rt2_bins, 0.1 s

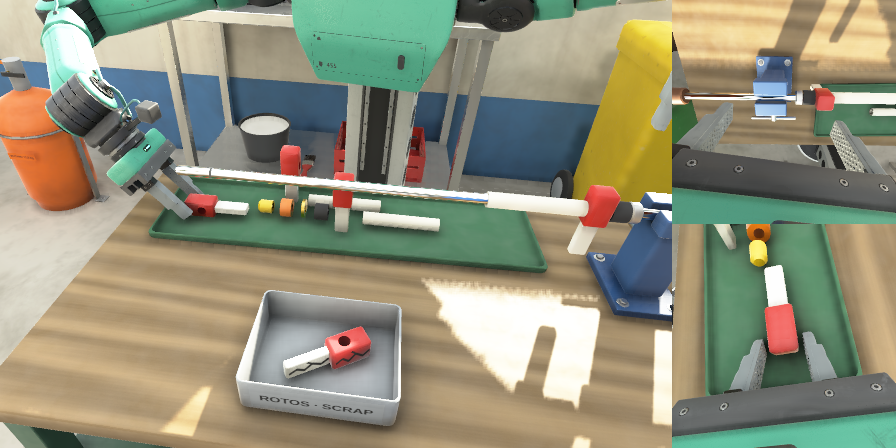R 528 -203 23, -12 63 -77, 98 19 0, 42. L 507 473 264, 0 0 -100, 0 -100 0, 110. Camera 1035 193 454, -76 -21 -62, -29 96 3

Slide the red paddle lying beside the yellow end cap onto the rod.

0 128 128 128 128 128 128 255 128 128 128 128 128 128 0
